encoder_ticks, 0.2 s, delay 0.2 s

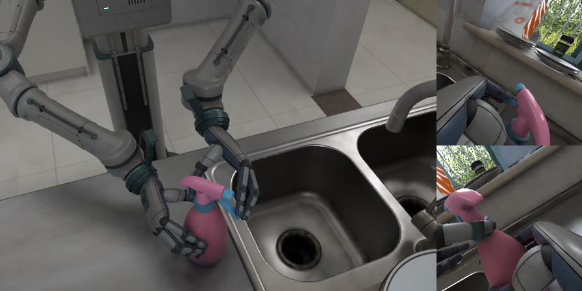R joints 71 28 92 69 -5 23 -27, 767 0 83, 45 83 -34, 88 -47 0, 72, tips 16 8 123, 21 94 122, 4 95 123, -13 96 120, -28 92 103. L joints 100 22 65 75 16 50 -28, 778 16 162, 64 -62 -46, -69 -72 1, 78, tips 15 -5 122, 22 -94 122, 4 -102 123, -12 -89 119, -28 -91 104. Torso joints 760. Camera 1151 -126 713, -65 25 -72, 35 94 1
2860,2363,3099,2838,1990,2307,1737,72,16,8,123,21,94,122,4,95,123,-13,96,120,-28,92,103,3189,2296,2792,2907,2229,2621,1725,78,15,-5,122,22,-94,122,4,-102,123,-12,-89,119,-28,-91,104,760

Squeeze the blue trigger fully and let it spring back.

2861,2362,3097,2836,1993,2305,1737,57,15,43,115,20,82,124,5,79,123,-12,91,120,-28,92,103,3186,2295,2795,2909,2235,2617,1727,37,17,-35,118,21,-74,124,4,-89,124,-12,-92,119,-28,-92,103,760
